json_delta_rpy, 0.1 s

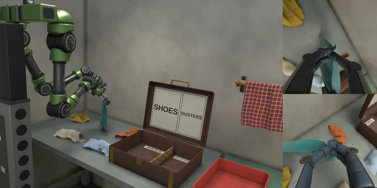R 519 -162 1044, 55 -35 -76, -54 -84 -1, 0, tips 0 -7 145, 12 5 147, -12 6 146. L 640 19 1044, 22 -20 -95, 69 -66 30, 0, tips 0 9 145, 12 -3 147, -12 -4 145. Base. Camera -783 -1378 1532, 80 56 -23, 58 -81 5

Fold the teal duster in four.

{"right": {"position": {"x": -5.5, "y": 3.5, "z": -6.4}, "rotation": {"roll": 0.3, "pitch": 0.8, "yaw": 0.0}}, "left": {"position": {"x": -5.6, "y": 3.6, "z": -5.9}}}
